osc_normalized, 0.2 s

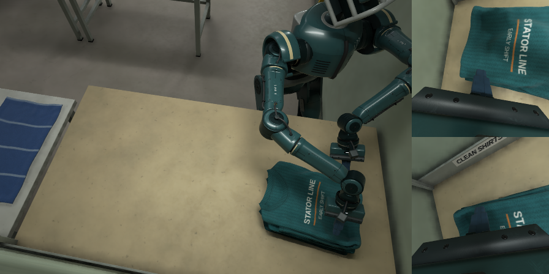R 696 -262 952, 51 -18 -84, -58 -80 -18, 0. L 527 -122 955, 61 -6 -79, -54 -76 -37, 0. Base. Camera 708 -744 1934, -45 16 -88, 32 95 1

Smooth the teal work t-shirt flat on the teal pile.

[0.071, 0.111, -0.073, 0.009, -0.034, -0.014, 1.00, 0.074, 0.069, -0.075, 0.023, -0.003, -0.001, 1.00, 0.000, 0.000, 0.000]
